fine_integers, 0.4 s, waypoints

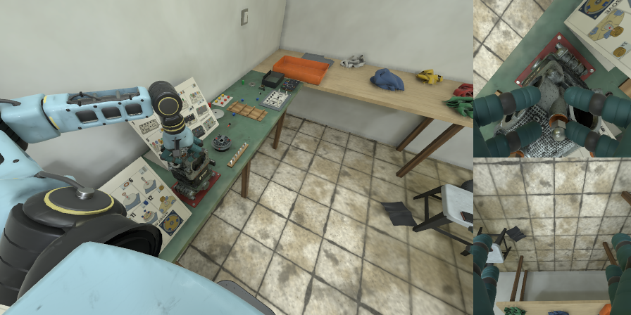R 418 -341 1138, 34 0 -94, 0 100 0, 112, tips 19 -66 131, 19 66 131, -19 66 131, -19 -66 131. L 353 383 1023, 1 0 -100, -69 73 0, 18, tips 19 17 109, 19 -17 109, -19 -17 109, -19 19 110. Base. Head 31 49. Camera 117 40 1465, 56 34 -75, 52 -85 0
41772,-34070,113767,20,27952,49,11170,1858,-6602,13109,1857,6599,13110,-1857,6597,13110,-1857,-6599,13110,35273,38286,102323,-11616,29122,-21,1786,1855,1710,10903,1857,-1696,10930,-1857,-1690,10895,-1857,1893,10988,0,0,0,5483,8502

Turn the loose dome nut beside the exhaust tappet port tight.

41967,-33991,113720,18,27958,35,11170,1858,-6583,13116,1857,6567,13123,-1857,6567,13123,-1857,-6567,13123,34315,39520,102198,-11575,29145,-37,1766,1856,1692,10945,1857,-1704,10922,-1857,-1650,10864,-1857,1655,10898,7,6,-6,5479,8502
